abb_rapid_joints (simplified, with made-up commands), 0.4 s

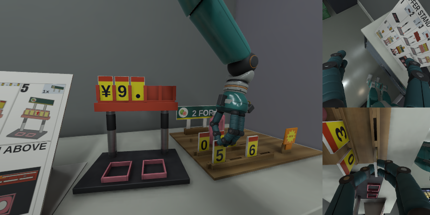R joints 134 28 129 131 78 65 -87, 262 -421 93, 13 22 -97, -87 50 0, 0, tips 0 -10 145, 12 7 147, -12 8 146. L joints 107 102 -52 122 -75 95 -19, 390 323 375, 50 1 -86, 30 -94 17, 126, tips 0 75 145, 12 -74 147, -12 -74 147. Torso joints 472. Base. Head -46 6. Camera 172 -66 227, 69 -71 -11, -72 -70 0
T_ROB_R: MoveAbsJ [133.6,27.8,129.5,131.3,77.9,64.5,-87.3], v10, fine, tool0;
T_ROB_R: g_MoveTo 0.5;
T_ROB_R: Set_thumb [0.0,-10.1,145.2];
T_ROB_R: Set_index [11.5,7.4,146.7];
T_ROB_R: Set_middle [-11.5,7.6,146.0];
T_ROB_L: MoveAbsJ [107.4,102.1,-51.7,122.4,-74.8,94.9,-19.4], v10, fine, tool0;
T_ROB_L: g_MoveTo 126.1;
T_ROB_L: Set_thumb [0.0,75.1,145.4];
T_ROB_L: Set_index [11.5,-74.0,146.6];
T_ROB_L: Set_middle [-11.5,-74.0,146.6];
Set_torso [472.5];
Set_base [0.0,0.0,0.0];
Set_head [-45.7,6.1];

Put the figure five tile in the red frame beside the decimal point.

T_ROB_R: MoveAbsJ [135.7,26.4,126.8,131.2,74.8,66.3,-85.0], v50, fine, tool0;
T_ROB_R: g_MoveTo 0.0;
T_ROB_R: Set_thumb [0.0,2.2,139.4];
T_ROB_R: Set_index [11.5,-2.9,142.5];
T_ROB_R: Set_middle [-11.5,-0.3,142.3];
T_ROB_L: MoveAbsJ [107.4,102.2,-51.7,122.4,-74.8,94.8,-19.5], v10, fine, tool0;
Set_base [-0.1,-0.2,0.0];
Set_head [-45.6,6.1];
